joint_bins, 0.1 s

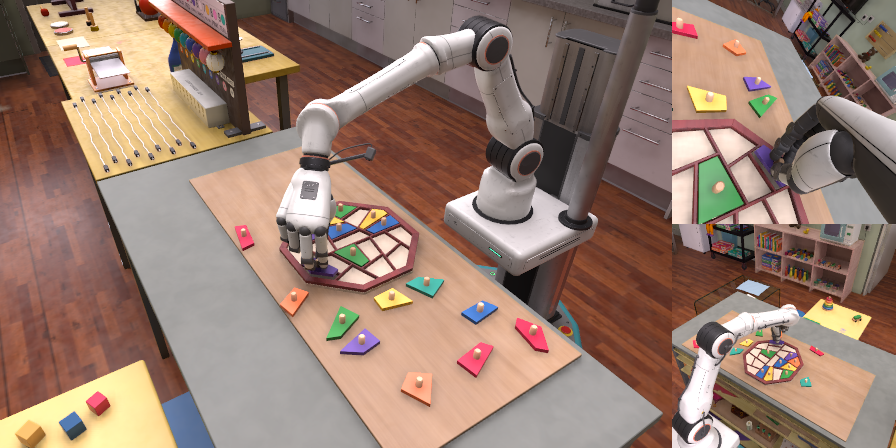R joints 7 21 90 22 61 -91, 693 41 63, 1 0 -100, 68 74 0, 3, tips 21 53 177, 34 76 179, 9 79 178, -14 59 86, -30 57 78. Torso joints 376. Base. Camera 1097 796 797, -41 -69 -60, -85 52 -1

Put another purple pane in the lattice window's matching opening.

128 128 129 129 126 130 0 128 128 128 128 128 128 128 127 128 128 128 128 128 128 128 128 128 128 128
